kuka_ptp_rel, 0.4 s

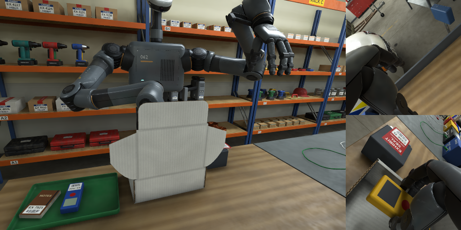R joints 43 36 -49 108 75 -69 -36, 493 27 118, 7 1 -100, -14 99 0, 45, tips 17 16 124, 26 77 125, 6 78 124, -15 77 121. L joints 49 66 -17 118 65 -98 46, 574 258 418, 0 0 -100, -100 0 0, 96, tips 17 13 122, 29 -106 123, 6 -107 125, -18 -107 121. Torso joints 739. Base. Camera 1087 -129 439, -93 21 -29, 21 98 4

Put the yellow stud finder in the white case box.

R: PTP_REL {A1 -1.46, A2 -0.15, A3 -0.97, A4 -1.06, A5 -1.21, A6 1.60, A7 -1.06}
R: GRIP(30.4)
